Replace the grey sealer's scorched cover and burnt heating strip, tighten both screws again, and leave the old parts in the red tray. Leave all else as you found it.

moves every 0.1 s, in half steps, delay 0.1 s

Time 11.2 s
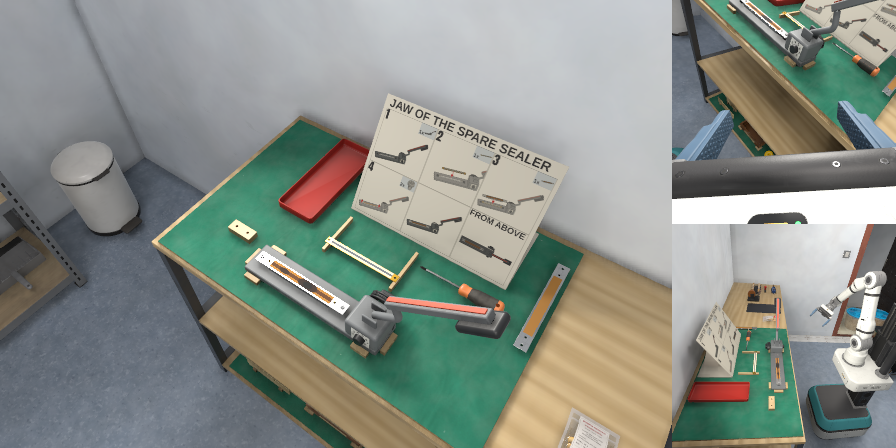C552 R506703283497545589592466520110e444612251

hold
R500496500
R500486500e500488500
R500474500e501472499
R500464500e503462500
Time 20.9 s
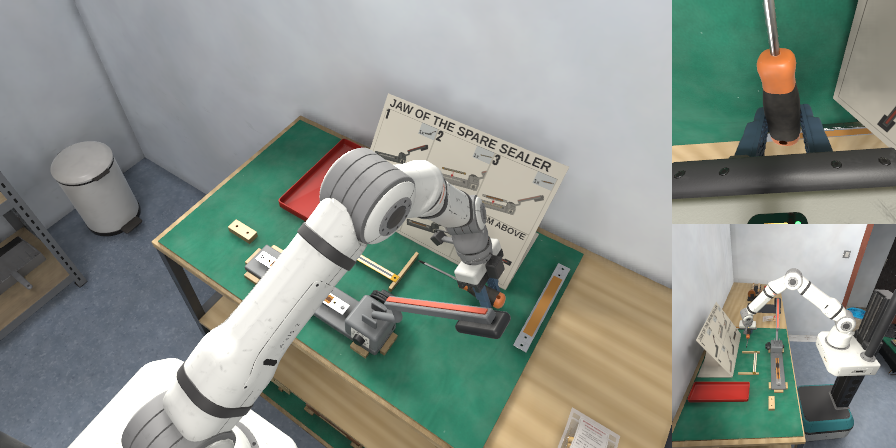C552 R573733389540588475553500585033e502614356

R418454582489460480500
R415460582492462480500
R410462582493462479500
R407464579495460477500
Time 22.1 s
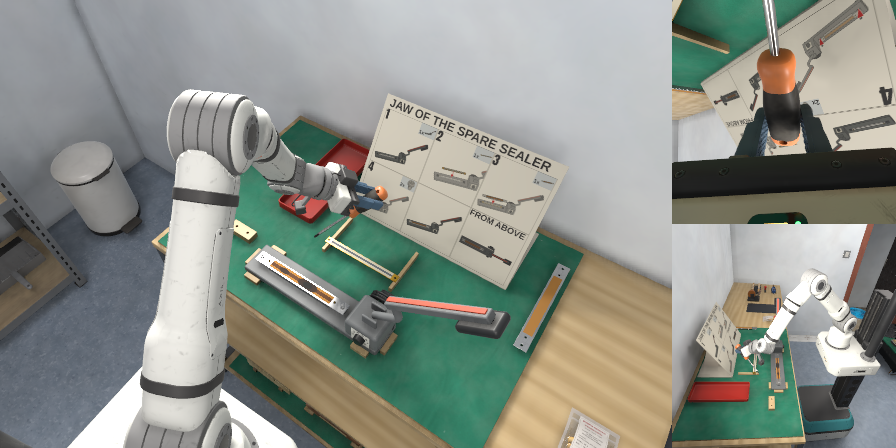C552 R511710439580553527468500595032e455604369

R386480563509462480500
R382482559512460480500
R379486556513460482500
R377490555514462483500
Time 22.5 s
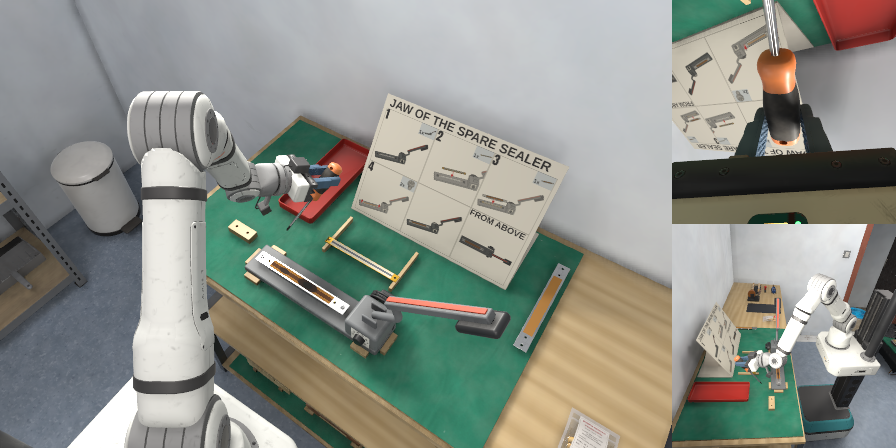C552 R482706454574536557439500579032e442606371

R386492549513464485500
R427496529510476490500
hold
R503498500
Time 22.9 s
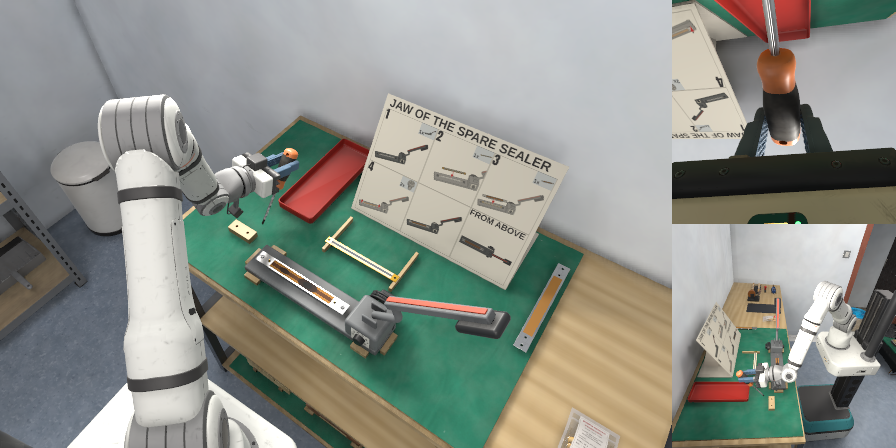C552 R466705461565526571426500568032e435609373

hold
hold
hold
hold
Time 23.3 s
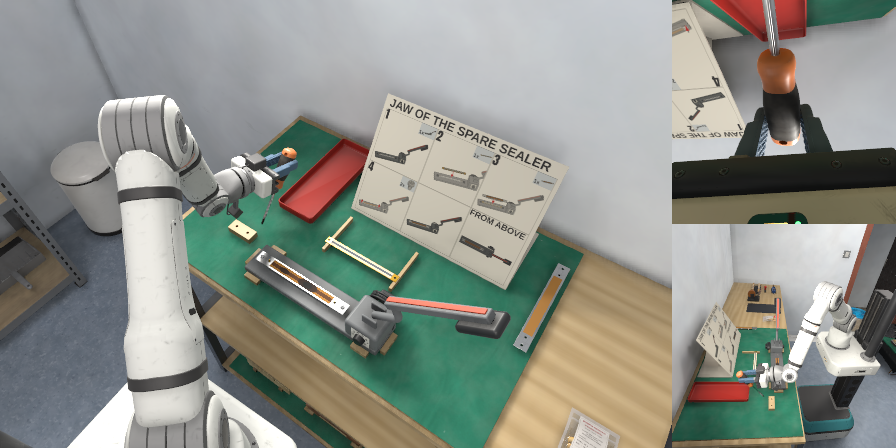C552 R466705461565526571426500568032e435609373

R501498499
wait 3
R454504516506486494507
R415510524510476490500
R424516507506482494500
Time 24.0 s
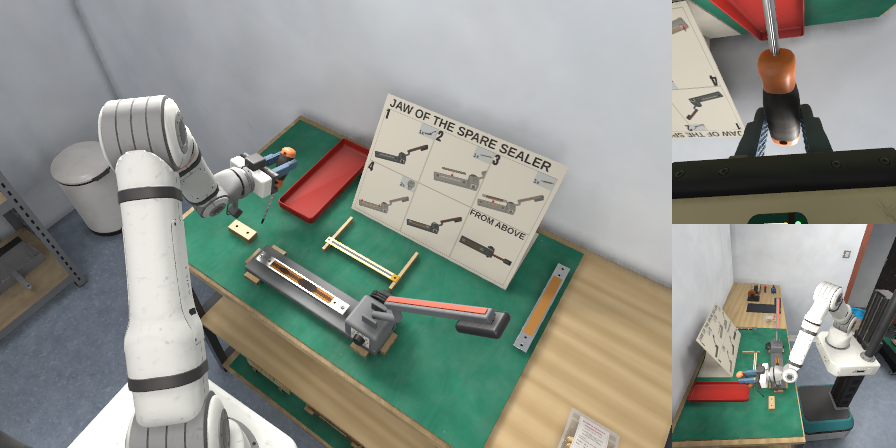C552 R460705463561522576422500563033e431611374

R461514482496492504500
R483502471479498515507
R483492471461500526500
R481488469451502533507
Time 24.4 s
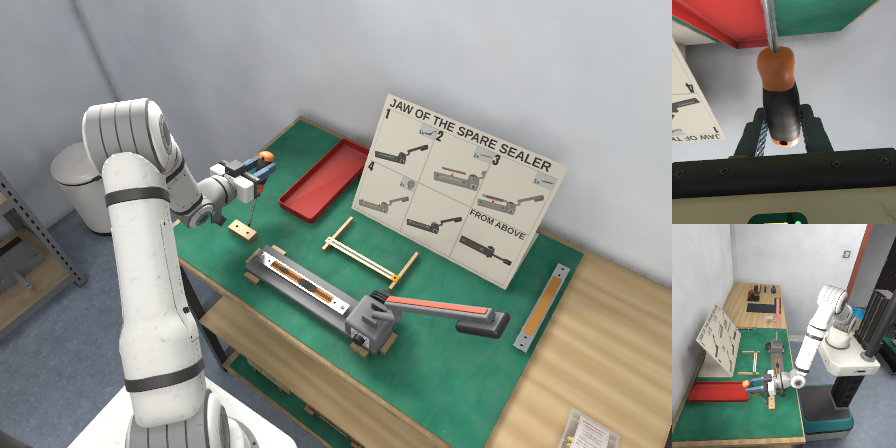C552 R451707459554538575419501558033e430604369

R481488466449502536500
R479492470453500535500
R481494474460500530507
R483496477464500526500
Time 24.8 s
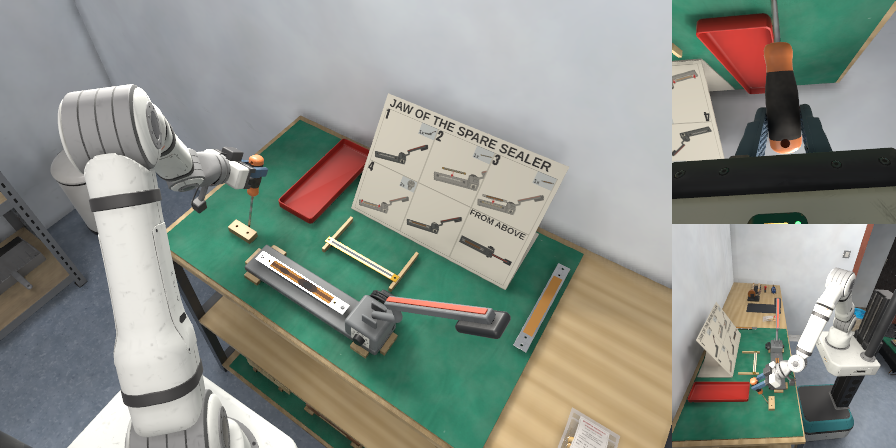C552 R447705453541572556419501558032e435593358

R483496477466500525500
R485496476463500525500
R483498474461500526500
R481500471461500526500
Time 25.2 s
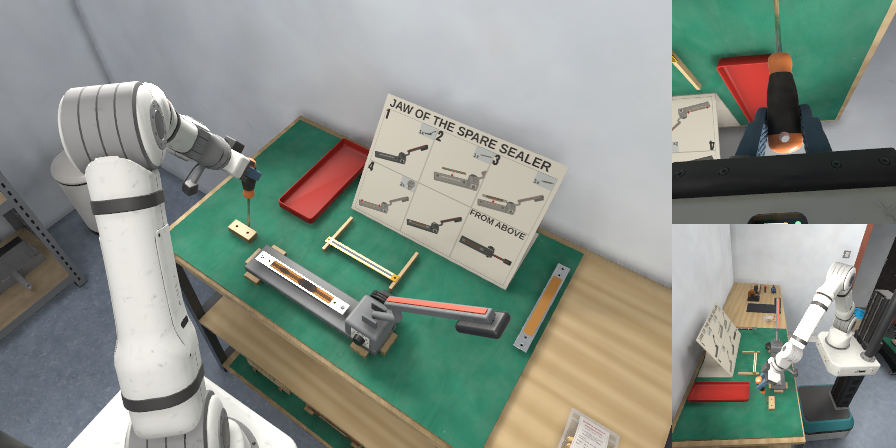C552 R444704449528588538419501558032e438592356

R479504467459502529500
R476506467456502532500
R479508473461500529500
R483510480471498522500
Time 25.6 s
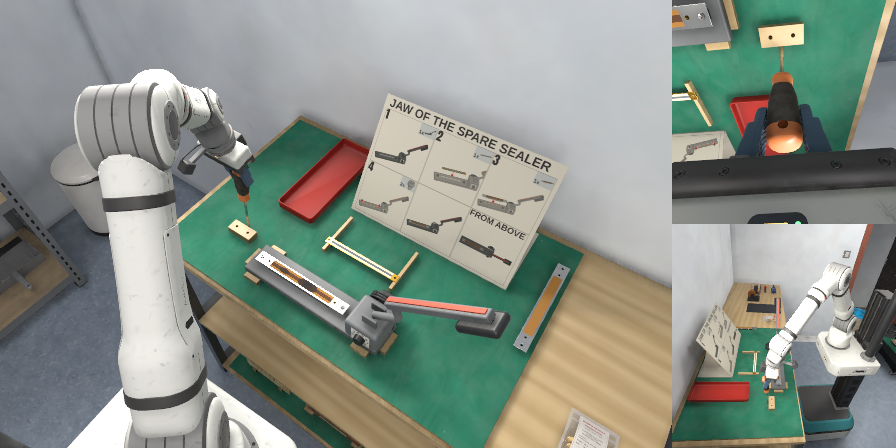C552 R439704443508599510419501558032e442594360

R489510486483500514500
hold
hold
R501490501499500501490
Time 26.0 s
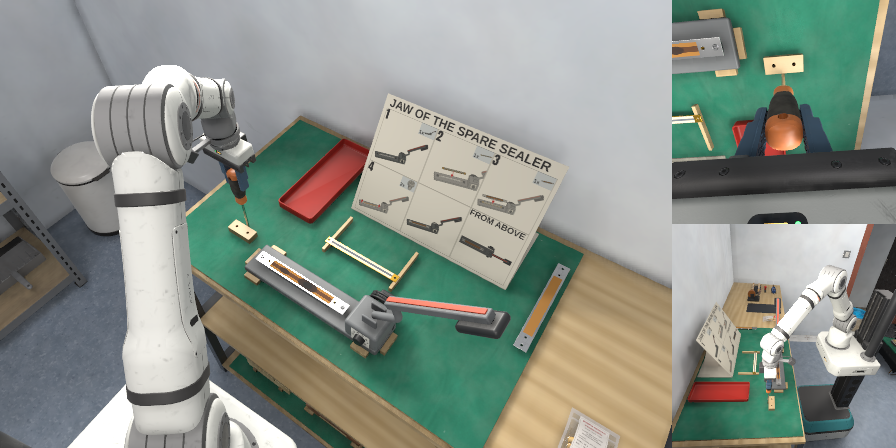C552 R437704441501600500419500558032e442596362

R504470499500506500500
R514454480500540500500
R522450457500576497500
R526458444500594497500
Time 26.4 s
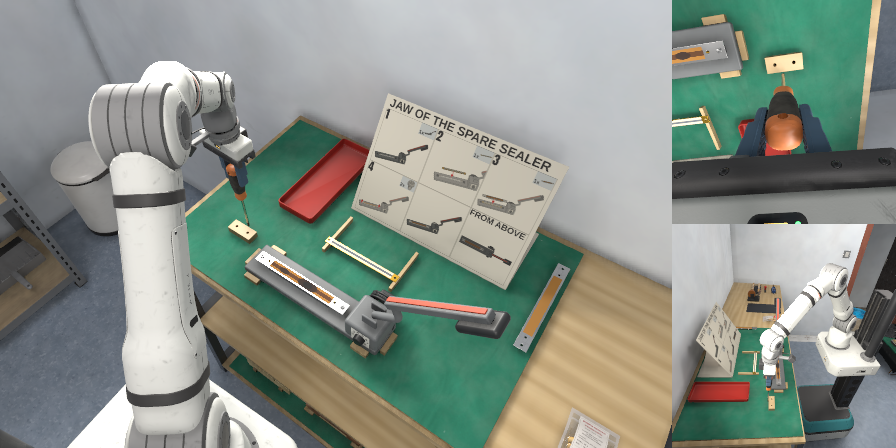C552 R440696436501600500439501579031e444591356

R528470440500598497500
R529476435500598497500
R527478433500598497500
R527480433501600496500
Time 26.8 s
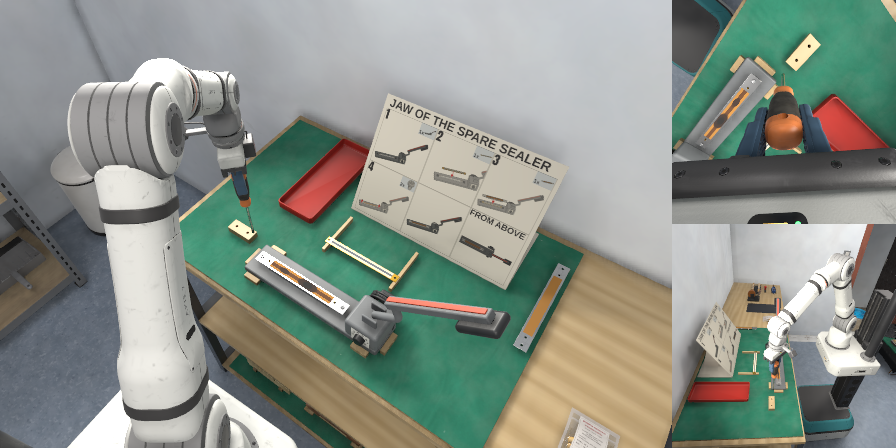C552 R445691425502600499499501600031e446583344

R526484435501596496500
R521492452500572497500
R512500472500544497500
R504502487499520499500
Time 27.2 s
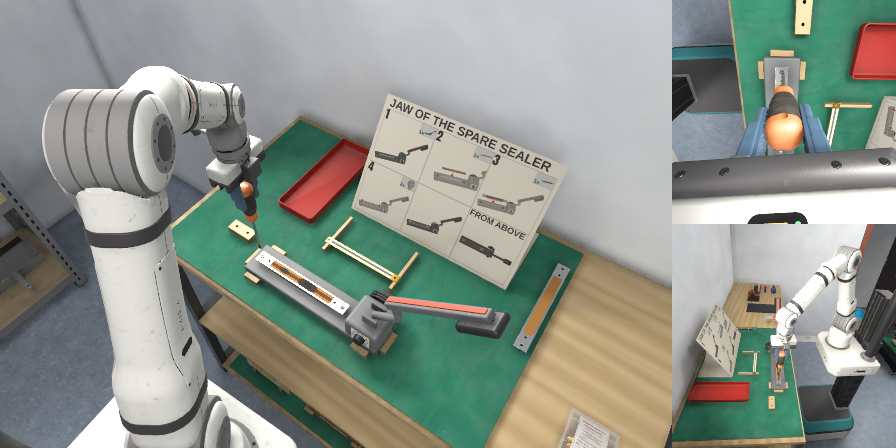C552 R450688413503600498557500582031e448578335

R501500496500506500500
hold
R500500500
R499504501
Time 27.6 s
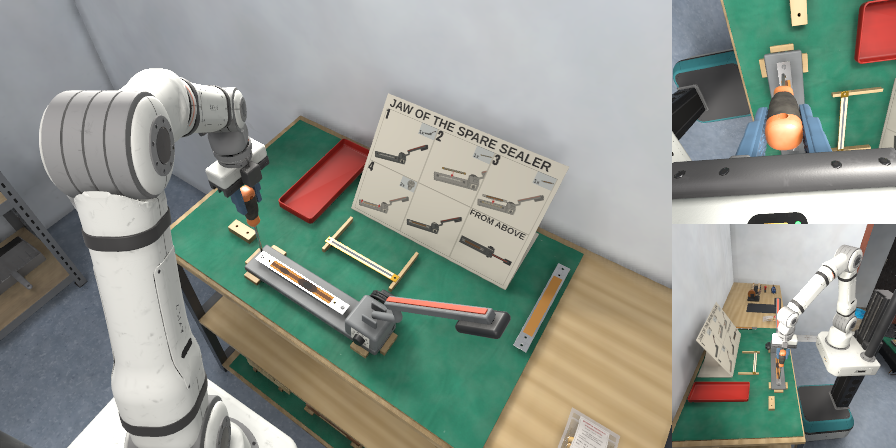C552 R451688412503600498561500579031e448578335

R496518504500496500500
R496532507
R497534506501496499500
R499526501501490499500
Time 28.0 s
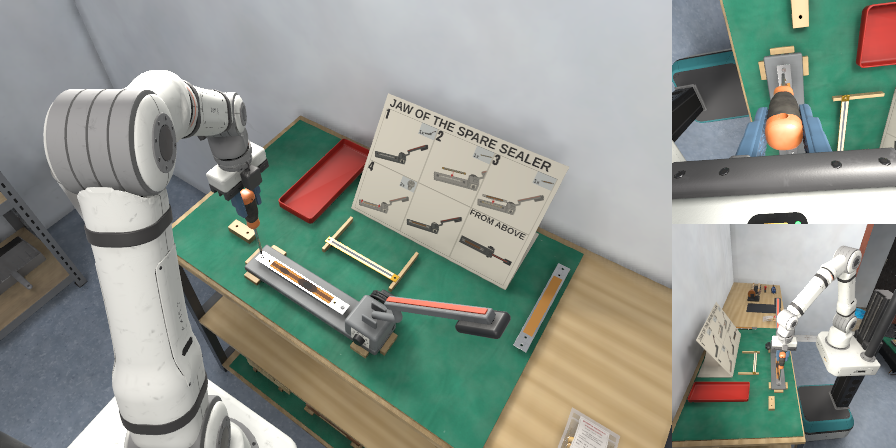C552 R450693413503600498560500580031e447580339

R499514499501450501500
R500510500500408500500
R501510501497386500500
R500510500497382500500
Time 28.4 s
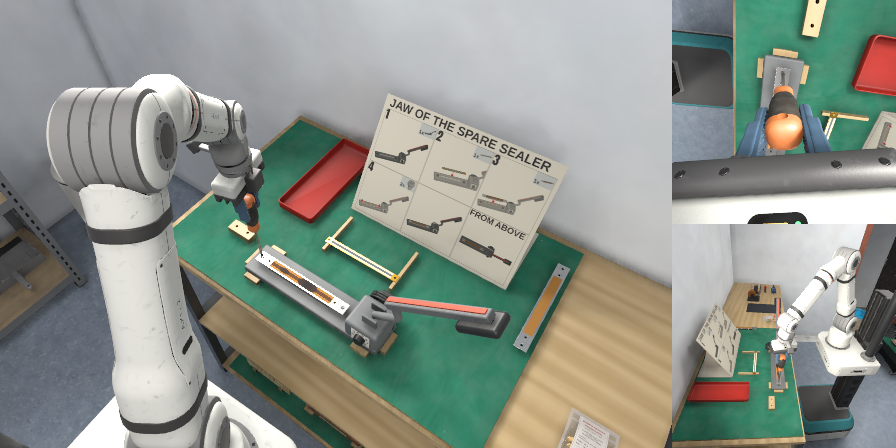C552 R450695413504600500517499599031e447580338

R500510500499382501500
R500510500499382501500
R500510500499380501500
R500510500499380501500
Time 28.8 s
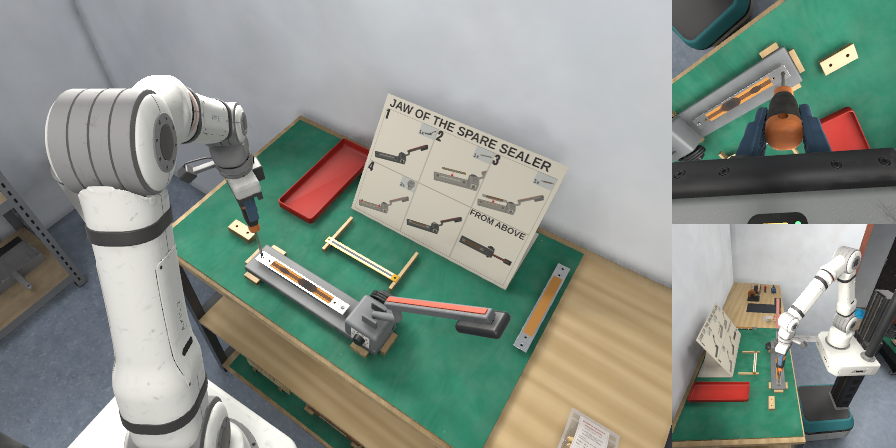C552 R450695413502600502435500576031e448579337

R500510500500382500500
R500510500499382499500
R500510500499382499500
R500510500499382499500
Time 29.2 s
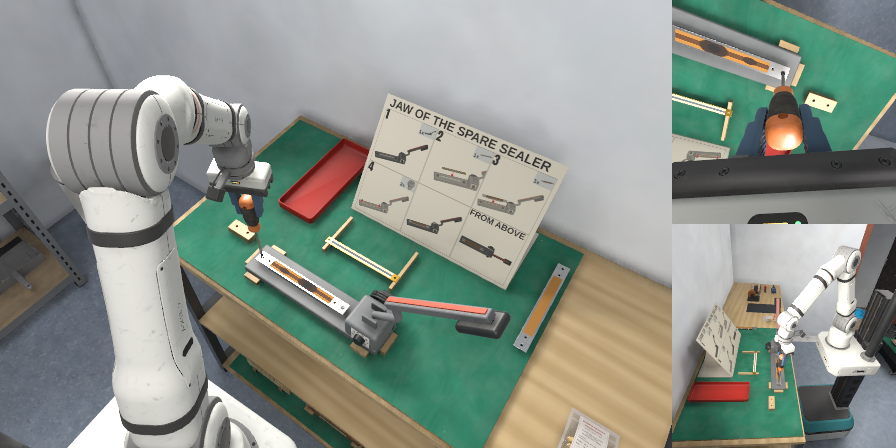C552 R450695413499600503400499497031e448579337

R500510500500380500500
R500510500500380500500
R500510500499382499500
R500510500499382499500
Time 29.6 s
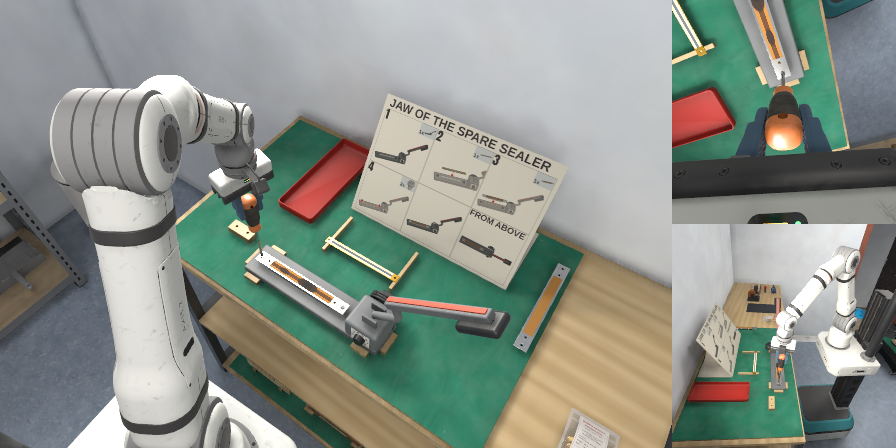C552 R450695413497600501439499421031e449580338

R500510500500382500500
R500510500499382501500
R500510500499380501500
R500510500500380500500
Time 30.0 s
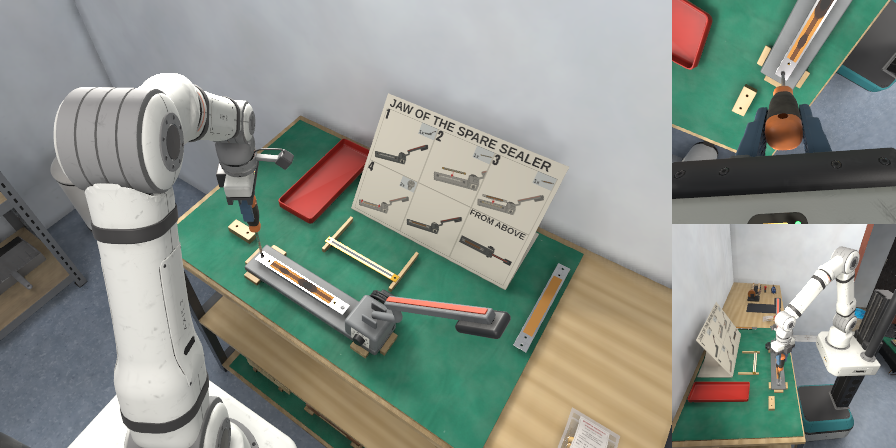C552 R450695413497600498523499403031e449580339

R500510500500382500500
R500510500500390500500
R501510501500430500500
R500510500500474500500
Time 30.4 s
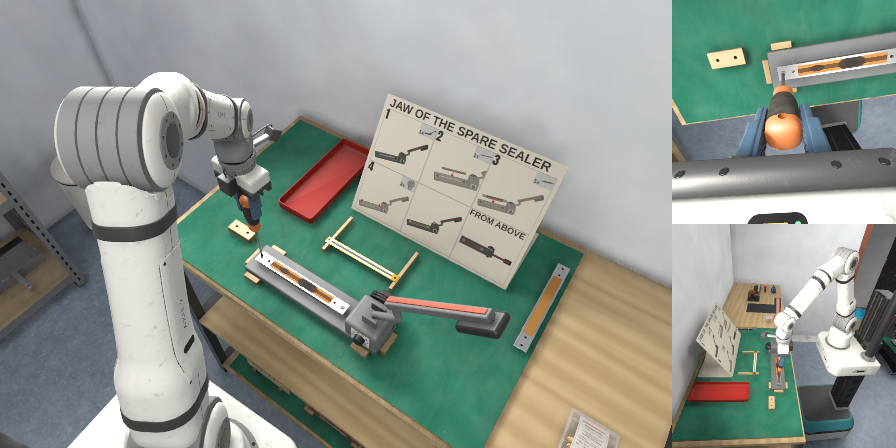C552 R450695413499600497588499452031e448581340

hold
hold
R500494500
R503478500500508500500
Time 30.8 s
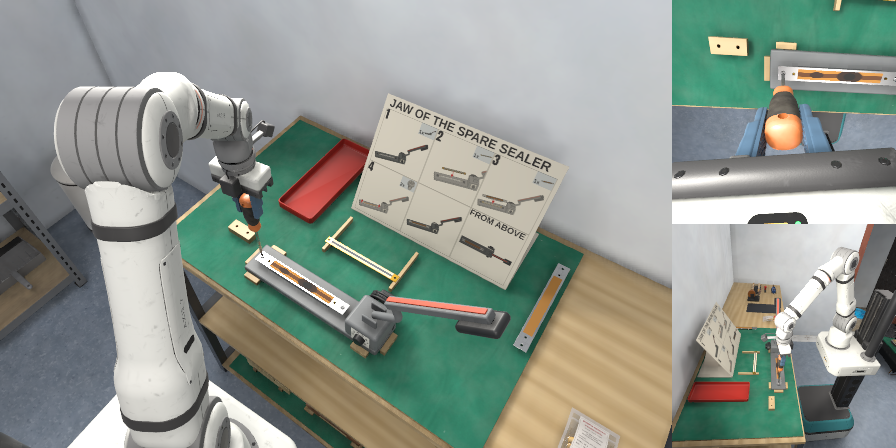C552 R450694413499600497589499454031e448580339

R514468492501548499500
R526472481504590499500
R533480476506608497500
R536488474504612496500
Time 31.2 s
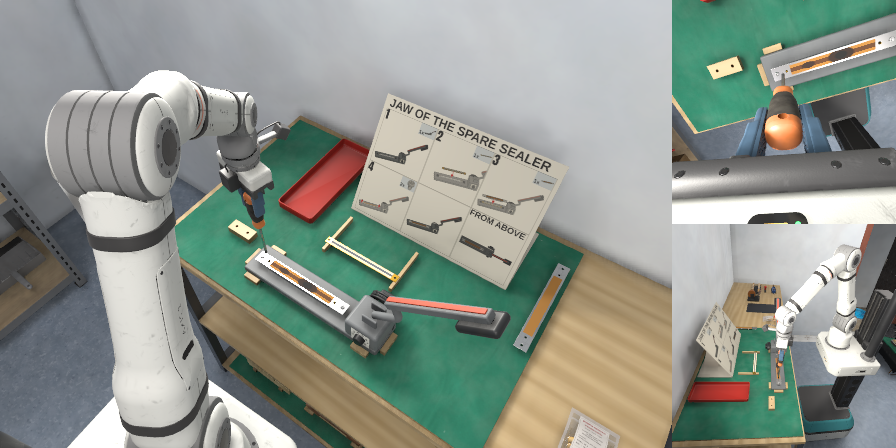C552 R455689410499600499551500414031e450577333

R536492474503614497500
R537496472503614497500
R539496474503614497500
R537496472503612497500
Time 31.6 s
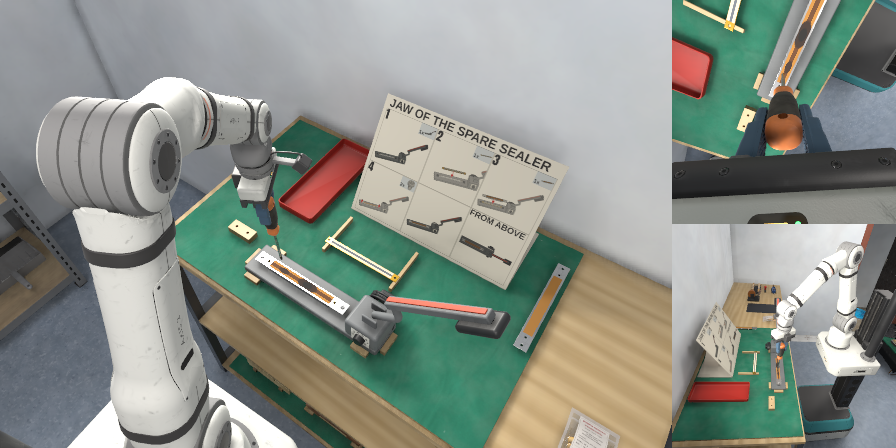C552 R463688404501600501468501405031e452575327

R539496471503612497500
R539498471503614497500
R539498471503614497500
R539498471503614497500
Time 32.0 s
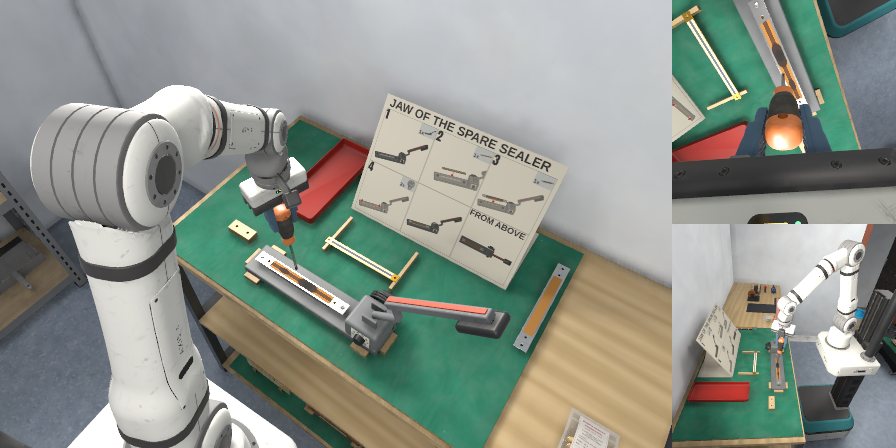C552 R471687398504600501408504462031e453574323

R539498471504614499500
R539498471504614499500
R539498471504614499500
R539498471504612499500
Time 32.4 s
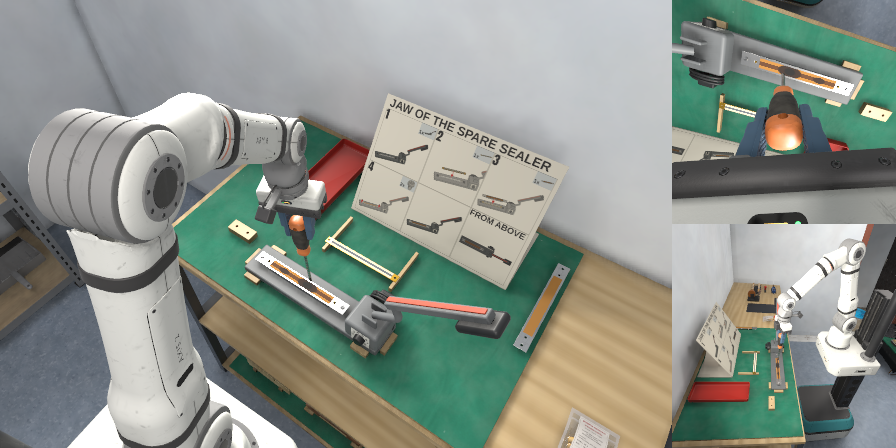C552 R480687391505600500411504545031e455573320

R539500471503612500500
R539500471503614500500
R539502471504614499500
R537502469506614497500
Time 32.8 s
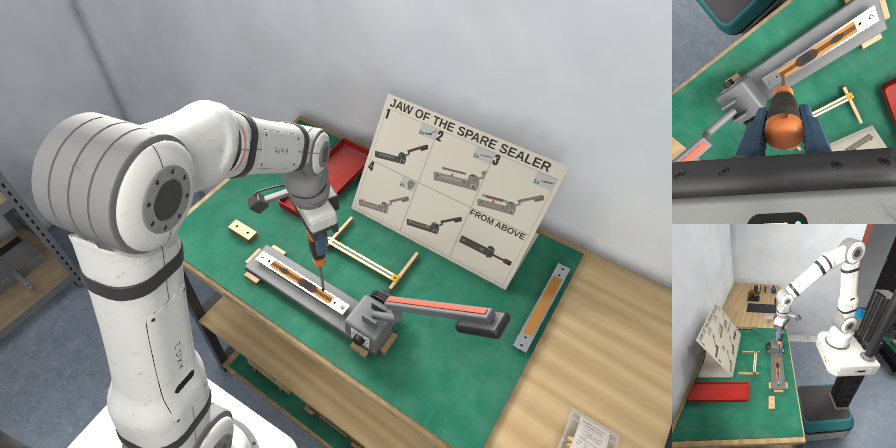C552 R490687384504600498486502599031e457573317

R540502470506614497500
R539502471504608499500
R527504479503580500500
R514506489501546499500
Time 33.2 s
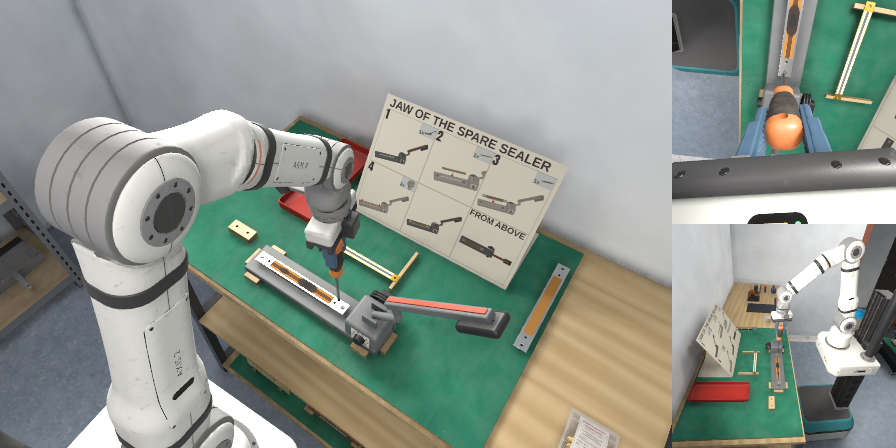C552 R497688379503600499549500587031e458573315

R506504494501520499500
R501500499500506500500
hold
hold
